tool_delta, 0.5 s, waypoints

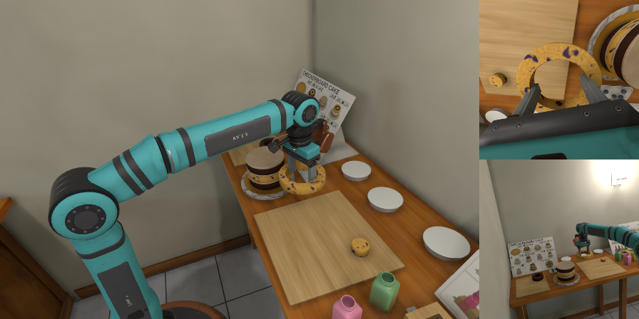R 109 548 672, 1 100 -1, -53 1 85, 76. Base. Camera 702, -9 56 82, 99 16 0

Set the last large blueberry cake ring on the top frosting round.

R501636484500500500503 B500500500
